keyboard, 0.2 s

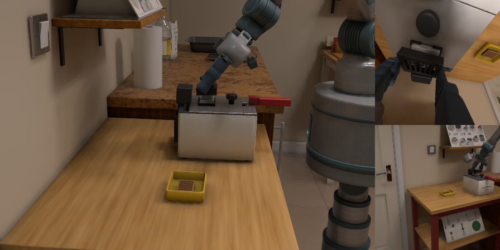R 49 277 1193, -59 81 -3, -6 -8 -99, 75. Camera 473, 1 31 95, 100 -2 0

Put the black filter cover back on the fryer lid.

> a2 f13 w1 k2 l2 x9
